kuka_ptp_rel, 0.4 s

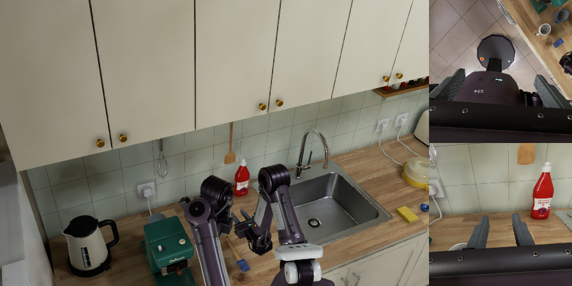R joints 149 30 147 139 -19 -85 13, 378 -539 172, 71 -70 -10, -70 -71 2, 36. L joints 164 7 -118 70 45 115 -77, 306 -37 556, 0 0 -100, 0 -100 0, 110. Torso joints 753. Camera 51 702 1489, 27 -76 -59, -94 -35 2

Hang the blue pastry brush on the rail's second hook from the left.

R: PTP_REL {A1 -13.59, A2 -2.81, A3 0.11, A4 2.60, A5 31.67, A6 1.39, A7 -20.71}
R: GRIP(46.1)
L: PTP_REL {A1 0.11, A2 0.00, A3 -0.29, A4 0.33, A5 0.36, A6 -0.32, A7 0.14}
SET_torso({t1 1.8})
